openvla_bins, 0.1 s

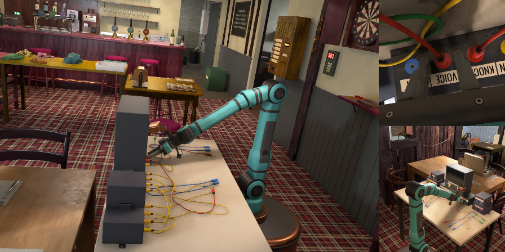R -211 156 1729, -87 49 6, 13 33 -93, 34. Camera 767, 12 -94 -32

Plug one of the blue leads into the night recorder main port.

132 123 127 127 132 128 79
